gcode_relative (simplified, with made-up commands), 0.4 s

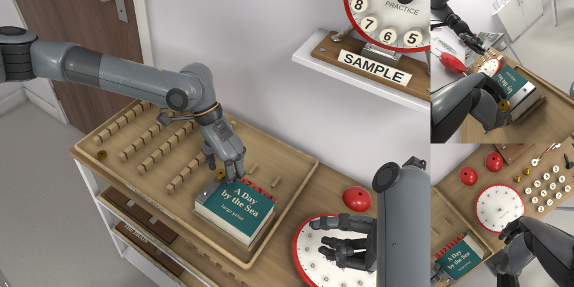R 534 -314 168, -28 81 -52, 16 -50 -85, 45, tips 17 16 123, 26 78 125, 6 78 124, -13 40 66. L 552 -50 101, 0 2 -100, 2 100 2, 33, tips 17 -22 123, 26 -71 124, 6 -71 124, -13 -40 66. Base. Camera 193 -340 727, 50 43 -75, 67 -74 2

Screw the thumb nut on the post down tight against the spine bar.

T1 G91 G1 X0.0 Y0.0 Z0.0 A0.0 B0.0 C0.0 S45.0
T2 G91 G1 X-1.2 Y-0.2 Z0.1 A-0.3 B0.0 C40.1 S33.2
